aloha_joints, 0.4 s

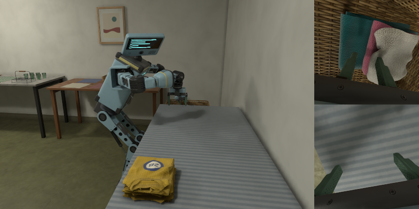R joints 122 62 -86 107 96 -91 -46, 491 -317 923, 0 10 -99, 100 1 0, 110. L joints 108 67 -112 104 -124 45 -36, 506 396 692, 35 0 -94, 94 0 35, 39. Torso joints 365. Base. Camera 603 -1878 1388, -16 94 -29, 99 16 -1
[1.879, 1.171, -1.958, 1.815, -2.162, 0.786, -0.624, 0.36, 2.122, 1.085, -1.502, 1.865, 1.682, -1.584, -0.796, 1.00, 0.365, 0.000, 0.000, 0.000]

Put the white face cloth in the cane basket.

[2.022, 1.183, -1.966, 1.846, -1.935, 0.951, -0.760, 0.59, 2.125, 1.085, -1.500, 1.865, 1.683, -1.587, -0.796, 1.00, 0.364, 0.000, 0.000, 0.000]
